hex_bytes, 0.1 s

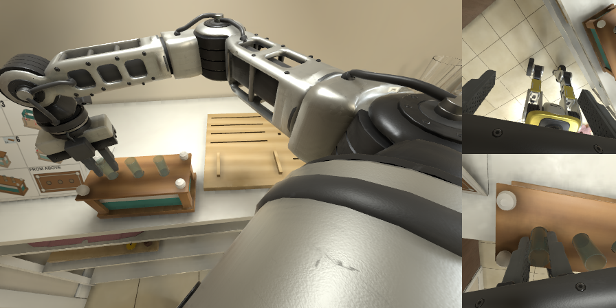R -291 337 259, 0 100 0, 89 0 46, 22. L -358 75 4, 0 100 0, 65 0 76, 110. Base. Head -49 48. Camera 1329, 0 74 67, 100 0 0

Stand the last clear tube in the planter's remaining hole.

7FF800806800800800A21800800800800800800000800800800800800
